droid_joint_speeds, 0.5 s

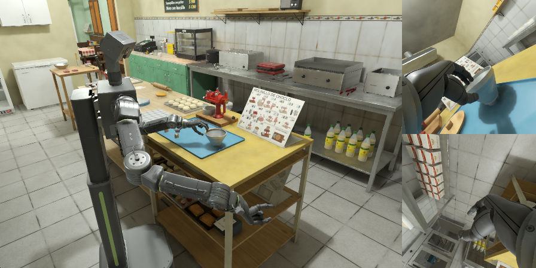R joints -17 69 18 62 106 -35 137, 466 -720 123, 99 -17 0, 0 1 -100, 27, tips 12 12 105, 12 66 106, 6 37 63, -8 34 55, -18 33 50. L joints 4 21 -29 118 -5 -34 25, 516 55 99, 61 -27 -74, -68 29 -67, 28, tips 12 -19 104, 20 -59 105, 5 -60 105, -8 -34 56, -18 -33 50. Torso joints 803. Base. Camera 19 -1322 765, 30 86 -42, 94 -34 -3

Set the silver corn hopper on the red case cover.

[0.00, 0.00, 0.00, 0.00, 0.00, 0.00, 0.00, 0.67, 0.000, 0.000, 0.000, 0.000, 0.000, 0.000, 0.000, 0.000, 0.000, 0.000, 0.000, 0.000, 0.000, 0.000, 0.000, -0.01, -0.05, 0.00, -0.16, -0.04, 0.14, 0.00, 0.66, 0.000, 0.000, 0.000, 0.000, 0.000, 0.000, 0.000, 0.000, 0.000, 0.000, 0.000, 0.000, 0.000, 0.000, 0.000, 0.000, 0.000, 0.000, 0.000]
